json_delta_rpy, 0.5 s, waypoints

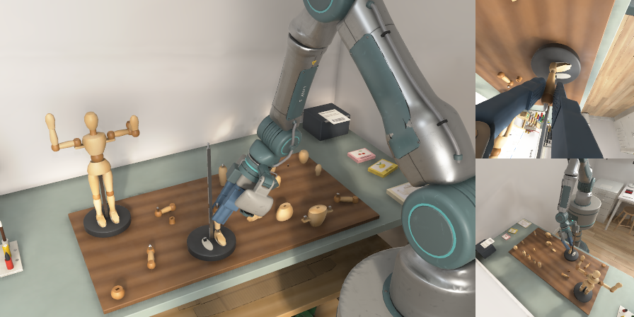R 472 278 101, 5 54 -84, -99 12 3, 18. Camera -488 466 844, 83 -20 -51, -23 -97 0

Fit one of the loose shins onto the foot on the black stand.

{"arm": {"position": {"x": -0.2, "y": 0.0, "z": -5.7}, "grip": 0.15}}
